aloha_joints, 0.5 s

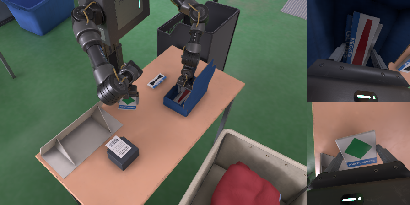R joints 74 33 -125 135 -66 -39 -112, 271 -247 75, 0 0 -100, 87 50 0, 99. L joints 78 -5 -121 70 -58 -2 -104, 502 18 36, 0 0 -100, -100 2 0, 74. Torso joints 856. Base. Camera 935 -927 1252, -36 51 -78, 82 57 -1
[1.358, -0.080, -2.116, 1.215, -1.007, -0.027, -1.813, 0.68, 1.300, 0.577, -2.182, 2.362, -1.152, -0.688, -1.957, 0.90, 0.856, 0.000, 0.000, 0.000]

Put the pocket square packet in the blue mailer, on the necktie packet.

[1.520, 0.065, -2.028, 1.506, -1.107, -0.024, -1.713, 0.92, 1.302, 0.573, -2.183, 2.362, -1.154, -0.686, -1.951, 0.87, 0.856, 0.000, 0.000, 0.000]
